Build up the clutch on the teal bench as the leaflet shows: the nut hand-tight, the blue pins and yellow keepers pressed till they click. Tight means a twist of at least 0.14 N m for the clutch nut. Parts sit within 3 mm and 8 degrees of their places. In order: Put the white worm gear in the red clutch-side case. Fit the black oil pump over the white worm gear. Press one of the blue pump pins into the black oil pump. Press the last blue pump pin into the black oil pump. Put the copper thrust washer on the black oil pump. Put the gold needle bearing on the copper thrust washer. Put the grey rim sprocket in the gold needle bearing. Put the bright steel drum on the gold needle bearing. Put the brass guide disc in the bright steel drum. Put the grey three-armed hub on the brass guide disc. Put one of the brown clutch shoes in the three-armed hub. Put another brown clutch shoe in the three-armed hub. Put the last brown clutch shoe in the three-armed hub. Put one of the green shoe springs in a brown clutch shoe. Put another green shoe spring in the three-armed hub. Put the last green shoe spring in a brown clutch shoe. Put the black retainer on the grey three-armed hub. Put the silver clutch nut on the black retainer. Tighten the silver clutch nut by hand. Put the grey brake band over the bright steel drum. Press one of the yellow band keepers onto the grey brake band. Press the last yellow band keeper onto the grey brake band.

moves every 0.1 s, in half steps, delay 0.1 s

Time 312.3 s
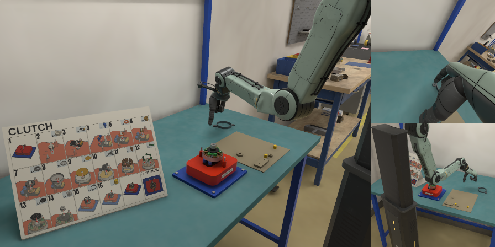C523 R539627573483599500509502600064t519500649i519613650m508552589r487548580e588570467

R563524573503470510500
R556528568502472509500
R549532560501476507500
R535532541501486504500
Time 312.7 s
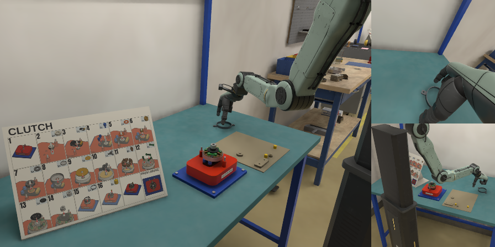C523 R551633589477597496486501599064t519500649i519613650m508552589r487548580e592564481

R518528518503494503500
R505518503
hold
hold
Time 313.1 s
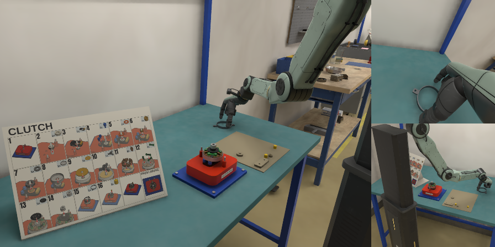C523 R555638593475597495481500598064t519500649i519613650m508552589r487548580e593563485

hold
hold
hold
hold
